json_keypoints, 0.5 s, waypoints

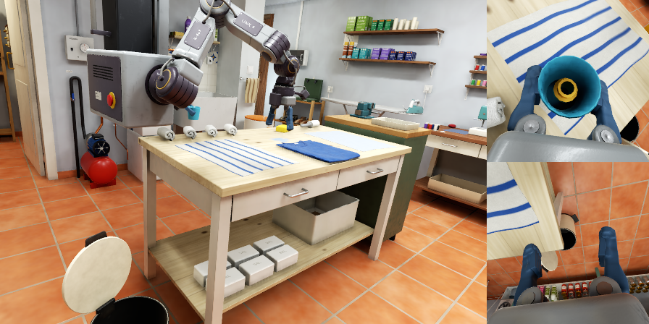R 327 -368 1006, 0 0 -100, 0 -100 0, 72. L 372 165 959, 53 -63 -57, -77 -64 0, 59. Base. Camera -424 -971 1168, 68 67 -30, 72 -69 9
{"right": {"points": [327.1, -367.8, 1126.3, 327.2, -321.8, 1006.3, 327.2, -413.8, 1006.3]}, "left": {"points": [308.5, 240.8, 1027.0, 341.3, 139.7, 958.7, 401.9, 190.4, 958.4]}, "base": [0.0, 0.0, 0.000]}

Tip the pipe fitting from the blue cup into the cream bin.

{"right": {"points": [326.9, -368.0, 1126.4, 327.1, -322.0, 1006.3, 327.0, -414.0, 1006.4]}, "left": {"points": [308.3, 240.6, 1026.9, 348.4, 145.6, 958.7, 394.4, 184.1, 958.4]}, "base": [-108.9, -120.9, 0.035]}
